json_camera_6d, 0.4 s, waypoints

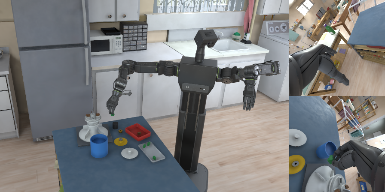R -213 109 1894, -23 83 52, -32 44 -84, 6, tips 12 30 103, 20 49 106, 5 48 105, -8 35 48, -18 35 43. L 585 49 1666, -4 89 45, 23 -43 87, 81, tips 13 10 103, 18 -89 104, 3 -90 105, -11 -90 102, -24 -88 86. Base. Camera 1202, 4 -89 -45
{"right": {"position": [-0.213, 0.109, 1.894], "rotation": [0.919, 0.356, -0.167, -0.322, 0.438, -0.839], "gripper": 0.006, "thumb": [0.012, 0.030, 0.103], "index": [0.020, 0.049, 0.106], "middle": [0.005, 0.048, 0.105], "ring": [-0.008, 0.035, 0.048], "little": [-0.018, 0.035, 0.043]}, "left": {"position": [0.585, 0.049, 1.666], "rotation": [-0.973, -0.139, 0.182, 0.225, -0.431, 0.874], "gripper": 0.081, "thumb": [0.013, 0.010, 0.103], "index": [0.018, -0.089, 0.104], "middle": [0.003, -0.090, 0.105], "ring": [-0.011, -0.090, 0.102], "little": [-0.024, -0.088, 0.086]}, "base": [0.000, 0.000, 0.000]}

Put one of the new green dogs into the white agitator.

{"right": {"position": [-0.319, 0.115, 1.943], "rotation": [0.452, 0.591, -0.668, -0.882, 0.182, -0.435], "gripper": 0.000, "thumb": [0.014, 0.045, 0.098], "index": [0.018, 0.039, 0.102], "middle": [0.005, 0.041, 0.101], "ring": [-0.009, 0.035, 0.047], "little": [-0.018, 0.035, 0.043]}, "left": {"position": [0.584, 0.049, 1.666], "rotation": [-0.973, -0.139, 0.182, 0.225, -0.431, 0.874], "gripper": 0.081, "thumb": [0.013, 0.010, 0.103], "index": [0.018, -0.089, 0.104], "middle": [0.003, -0.090, 0.105], "ring": [-0.011, -0.090, 0.102], "little": [-0.024, -0.088, 0.086]}, "base": [0.000, 0.000, 0.000]}
